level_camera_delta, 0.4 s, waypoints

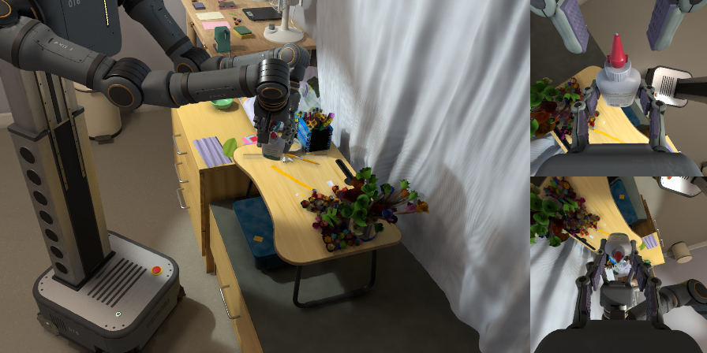R 60 656 997, 7 86 50, -97 -5 23, 50. L 68 735 1047, -18 86 -48, -97 -6 24, 59. Camera 1049, 4 63 78, 100 -6 0

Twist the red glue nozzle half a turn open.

R495438465500501500556 L526506512477484490490
